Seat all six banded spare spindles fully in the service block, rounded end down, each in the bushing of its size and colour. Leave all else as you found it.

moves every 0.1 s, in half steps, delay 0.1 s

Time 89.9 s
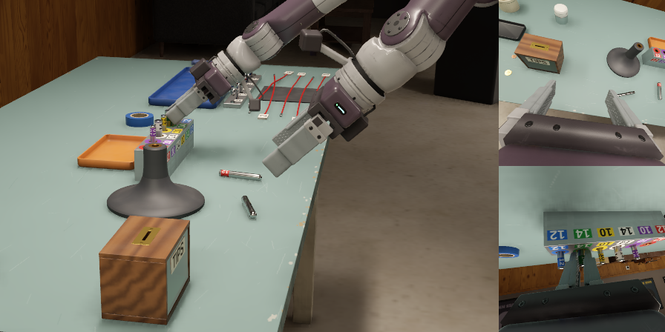C519 R462607629425565492510500401013e563533626 L507587506430570512517500599094e595499513

R506518500
R506516500500500497500
hold
hold
hold
R503502500499500499500
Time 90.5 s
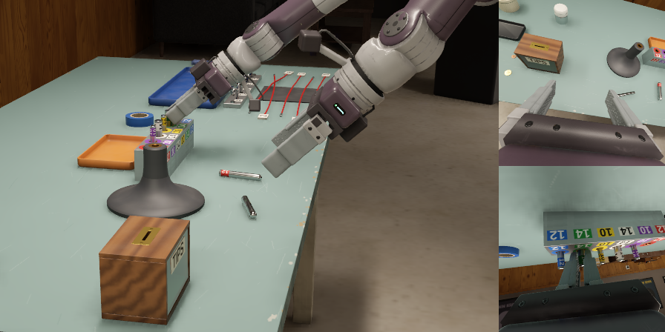C519 R462607629424565492510500401013e564533626 L507587506430570512517500599094e595499513

R506506500500500497512
hold
hold
hold
hold
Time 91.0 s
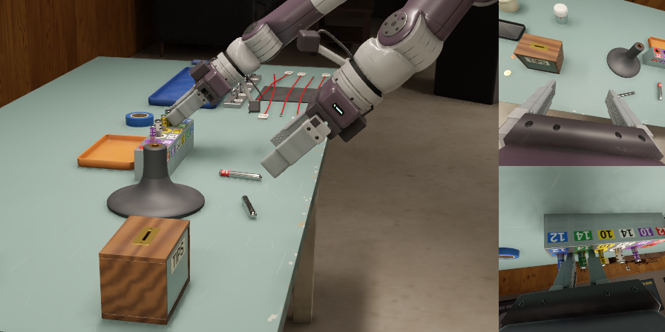C519 R462608629425566493510500401025e564532626 L507587506430570512517500599094e596498513

hold
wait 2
R506498500
hold
R506500500
hold
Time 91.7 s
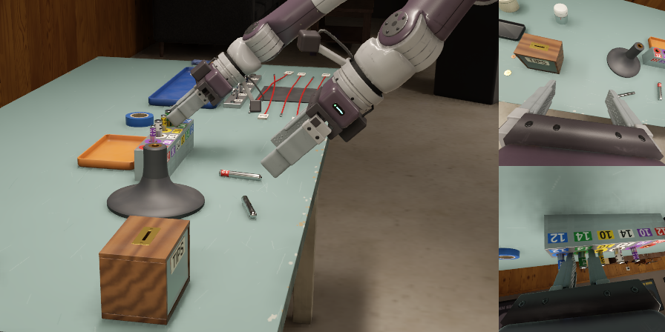C519 R462608629425566492510500400025e564532626 L507587506430570512517500599094e596498513

hold
hold
R513486502
R525472504503498500500
R537460498518486499500
R546460490538472500500
